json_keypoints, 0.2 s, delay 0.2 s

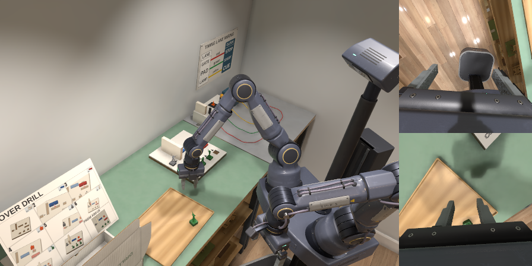R 419 -344 107, -1 -1 -100, -98 18 1, 44. L 408 179 321, 0 0 -100, 0 -100 0, 110. Base. Camera 941 639 1236, -39 -70 -60, -90 42 10
{"right": {"points": [420.1, -343.6, 227.0, 450.6, -350.1, 106.8, 387.7, -338.6, 107.2]}, "left": {"points": [408.3, 179.0, 440.8, 408.1, 114.2, 320.7, 408.1, 244.2, 320.8]}, "base": [0.0, 0.0, 0.000]}

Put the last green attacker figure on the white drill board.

{"right": {"points": [443.7, -256.3, 229.0, 475.4, -253.4, 108.9, 411.8, -260.9, 109.1]}, "left": {"points": [408.2, 179.1, 440.8, 408.1, 114.1, 320.8, 408.1, 244.1, 320.8]}}
